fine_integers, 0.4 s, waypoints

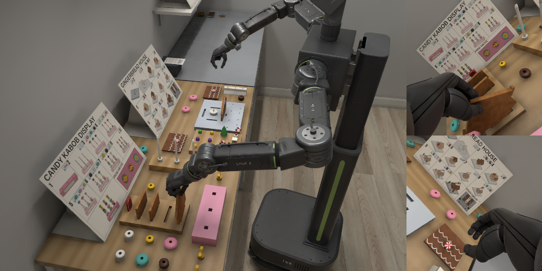R 560 -219 163, 0 0 -100, 94 34 0, 17, tips 13 25 104, 20 54 105, 5 54 105, -8 34 56, -18 33 50. L 366 612 137, 0 0 -100, -98 -21 0, 3, tips 13 -32 104, 19 -48 106, 4 -47 106, -8 -34 56, -18 -33 50. Base. Camera -25 1277 969, 33 -72 -62, -91 -41 -1
55950,-21869,16320,-17980,-25752,-29,1671,1306,2506,10389,1978,5427,10489,528,5446,10549,-830,3378,5594,-1820,3304,5035,36586,61232,13695,24456,-19691,44,273,1338,-3242,10441,1895,-4817,10615,380,-4733,10594,-821,-3359,5567,-1784,-3298,5003,0,0,0

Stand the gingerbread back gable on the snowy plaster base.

55969,-21888,16333,-17981,-25752,-35,1730,1322,2527,10391,1981,5431,10488,502,5502,10485,-834,3379,5601,-1805,3305,5043,37353,58953,23089,24455,-19686,39,0,1395,-5130,9653,1797,-4027,10338,406,-3845,10165,-824,-3362,5581,-1730,-3300,5058,0,0,0
